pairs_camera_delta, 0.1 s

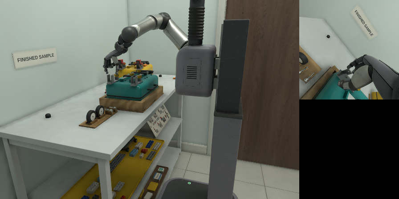R -186 -135 1073, 2 95 31, -94 -9 33, 25, tips 12 13 105, 13 65 105, 5 37 62, -9 34 56. Base. Camera 1153, -1 -95 -31

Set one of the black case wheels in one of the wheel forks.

position x=-21 y=+67 z=-50 rotation rx=-0.1 ry=-0.3 rz=+0.0 grip=-9 thumb thumb_x=+1 thumb_y=+8 thumb_z=-1 index index_x=+1 index_y=-10 index_z=-2 middle middle_x=+0 middle_y=+0 middle_z=-1 ring ring_x=+0 ring_y=+0 ring_z=-1 | base forward=+0 left=+0 turn_left=+0.0
